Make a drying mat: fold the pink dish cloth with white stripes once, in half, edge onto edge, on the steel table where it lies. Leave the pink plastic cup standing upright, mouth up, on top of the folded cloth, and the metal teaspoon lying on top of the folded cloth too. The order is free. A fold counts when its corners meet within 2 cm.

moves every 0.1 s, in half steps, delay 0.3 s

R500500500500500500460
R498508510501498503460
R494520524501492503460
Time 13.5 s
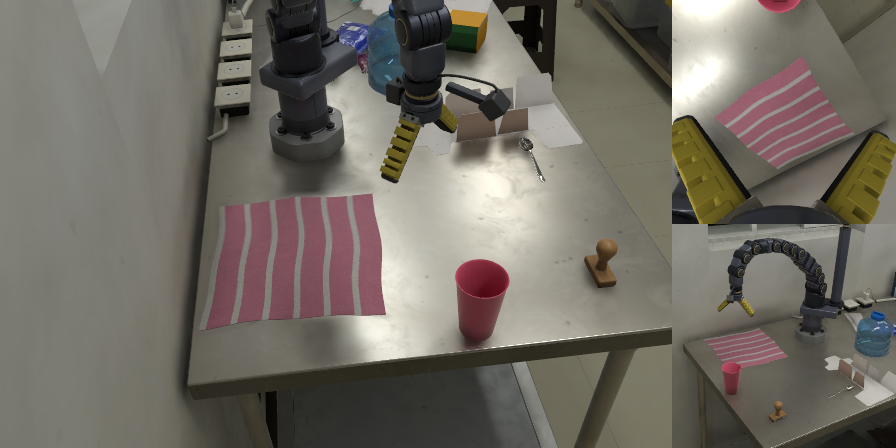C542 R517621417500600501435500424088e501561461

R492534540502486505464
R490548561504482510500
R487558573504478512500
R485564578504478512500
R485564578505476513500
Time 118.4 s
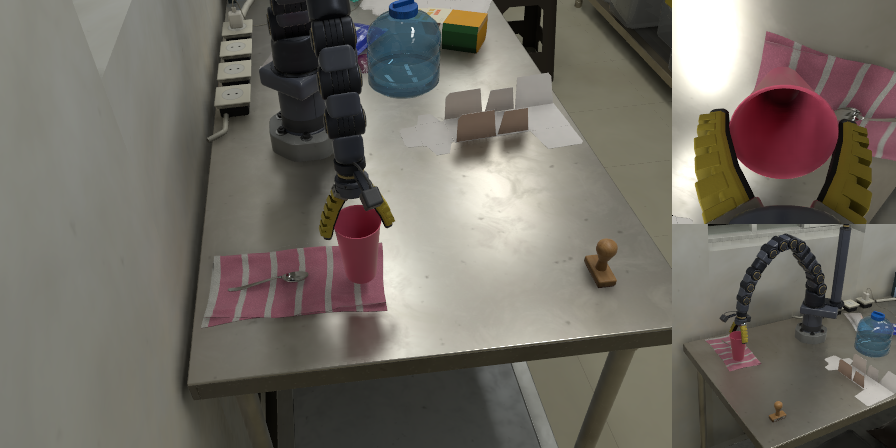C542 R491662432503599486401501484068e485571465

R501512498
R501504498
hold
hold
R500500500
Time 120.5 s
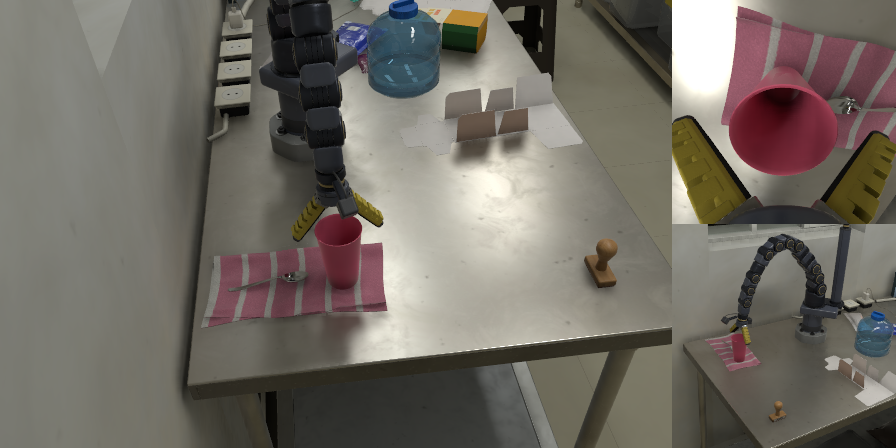C542 R487666435503599486401501485088e484573465

R496428524
R497444523
R498464516
R499482508
R499494502
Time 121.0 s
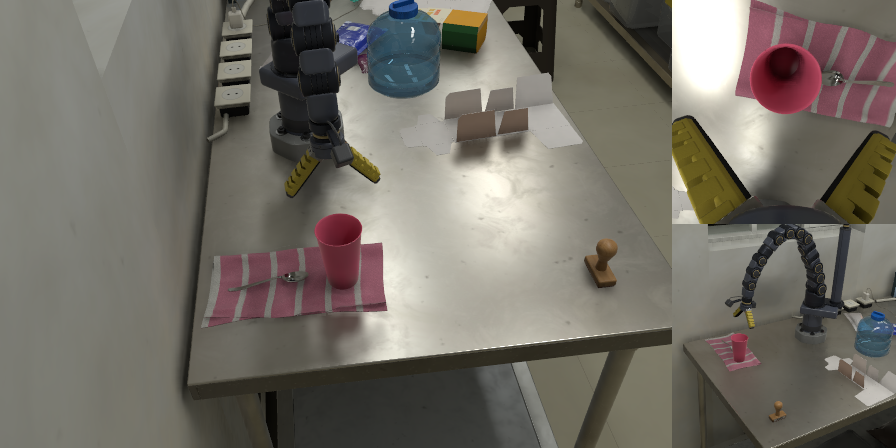C542 R487647440503599486401501485088e483558476

hold
hold
hold
hold
hold
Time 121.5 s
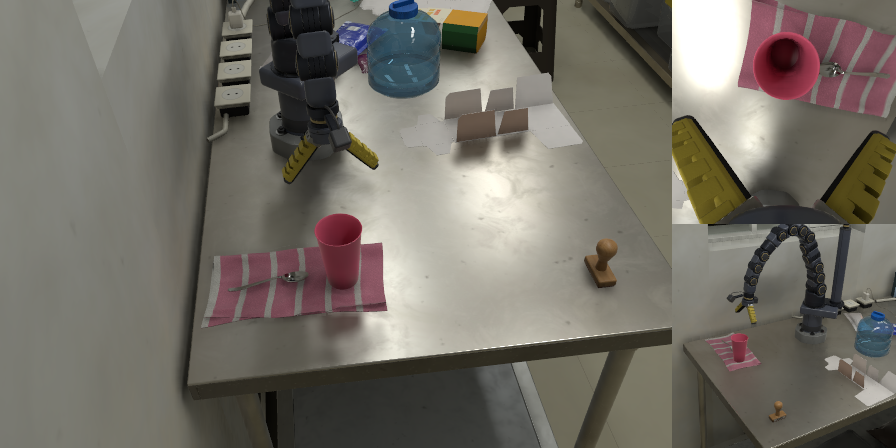C542 R487644441503599486401501485088e482556478

hold
hold
hold
hold
hold
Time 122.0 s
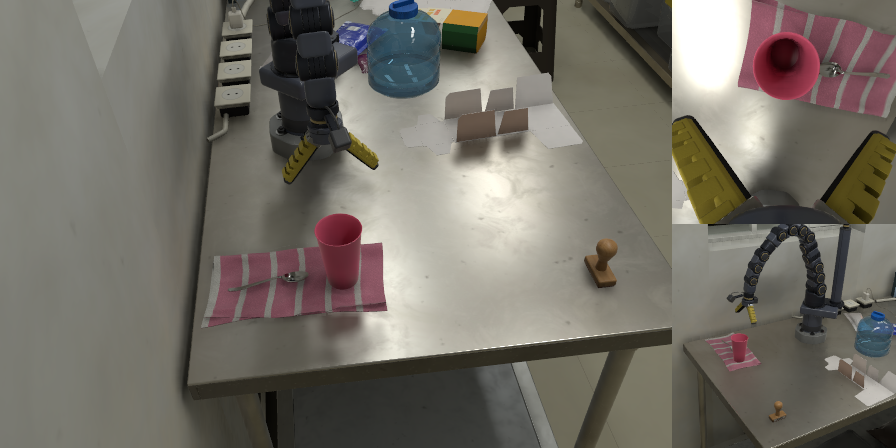C542 R487644441503599486401501485088e482556478

done
